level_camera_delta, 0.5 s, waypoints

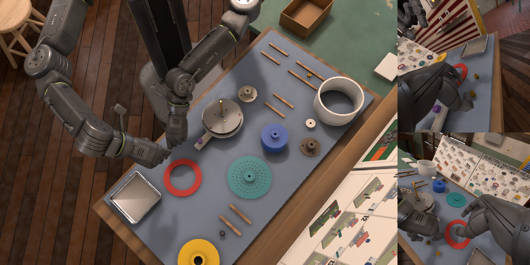R -192 866 304, 18 92 34, 88 1 -48, 16, tips 13 20 105, 13 59 106, 5 36 62, -8 34 55, -18 33 50. L -189 1004 381, -15 98 -9, 9 10 99, 15, tips 14 -20 90, 14 -59 92, 5 -36 63, -8 -34 56, -18 -33 51. Base. Camera 1904, -10 92 37, 99 11 0

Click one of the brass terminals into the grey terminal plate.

R501500500500500500499t500500500i500499500m500500500r500500500l499500500 L501516500500500500493t501496500i501505500m500500500r500500500l500500500 B500500500
